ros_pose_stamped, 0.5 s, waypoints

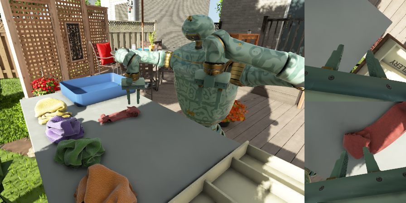R 528 -89 877, 0 0 -100, 87 -50 0, 34. L 444 288 972, 0 0 -100, -35 94 0, 50. Base. Camera 975 620 1232, -58 -72 -39, -78 62 1
right_pose: {position: {x: 0.5279, y: -0.0889, z: 0.8768}, orientation: {x: -0.866, y: -0.500, z: 0.000, w: 0.000}}
right_gripper: {position: 0.0345}
left_pose: {position: {x: 0.4437, y: 0.2879, z: 0.9719}, orientation: {x: 0.179, y: -0.984, z: 0.002, w: 0.001}}
left_gripper: {position: 0.0503}
base: {forward: 0.0000, left: 0.0000, turn_left: 0.000}

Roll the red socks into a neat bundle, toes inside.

right_pose: {position: {x: 0.5195, y: -0.0878, z: 0.8679}, orientation: {x: -0.855, y: -0.518, z: -0.008, w: -0.024}}
right_gripper: {position: 0.0445}
left_pose: {position: {x: 0.4439, y: 0.2877, z: 0.9719}, orientation: {x: 0.179, y: -0.984, z: 0.002, w: 0.001}}
base: {forward: 0.0000, left: -0.0001, turn_left: 0.000}
